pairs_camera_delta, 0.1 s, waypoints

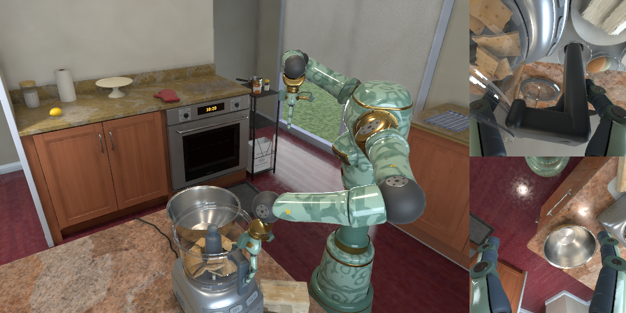R 175 -112 1066, -1 88 47, -21 46 -86, 83, tips 0 -50 96, 0 49 97. L 10 256 772, -35 87 35, 52 49 -70, 58, tips 0 36 97, 0 -33 97. Camera 832, 1 -88 -47

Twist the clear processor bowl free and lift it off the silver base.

R: position x=+0 y=+0 z=+0 | L: position x=+0 y=+1 z=+0 rotation rx=+0.0 ry=+0.0 rz=-0.1 grip=-19 thumb thumb_x=+0 thumb_y=-35 thumb_z=-9 index index_x=+0 index_y=+48 index_z=-24
